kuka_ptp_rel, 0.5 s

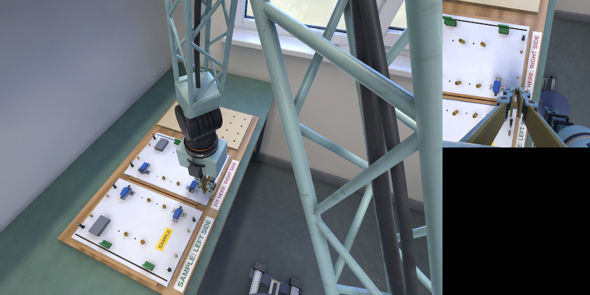R joints -52 34 134 -1 12 52, 367 422 78, 0 0 -100, 0 -100 0, 6. Torso joints 126. Camera 51 239 750, 59 24 -78, 38 -93 0

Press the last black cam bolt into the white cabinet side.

PTP_REL {A1 0.01, A2 1.14, A3 -0.04, A4 0.02, A5 -1.06, A6 0.23}
GRIP(0.1)
